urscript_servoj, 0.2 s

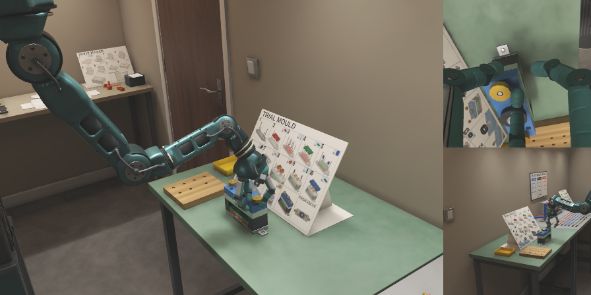R joints 5 22 85 -24 -76 -143, 552 -82 119, 0 0 -100, -74 67 0, 37, tips 0 -28 152, 24 14 152, -21 12 151. Torso joints 831. Base. Camera 17 -977 746, 41 82 -39, 88 -47 -7
servoj([0.0816, 0.3926, 1.4871, -0.4204, -1.3187, -2.4973])
rq_move(191)
set_thumb([0.000, -0.028, 0.152])
set_index([0.024, 0.014, 0.152])
set_middle([-0.021, 0.012, 0.151])
set_torso([0.831])
set_base([0.000, 0.000, 0.0000])

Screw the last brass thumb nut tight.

servoj([0.0704, 0.4690, 1.3576, -0.4301, -1.2780, -2.4662])
rq_move(188)
set_thumb([0.000, -0.027, 0.152])
set_middle([-0.023, 0.014, 0.152])
set_base([0.000, 0.000, 0.0005])
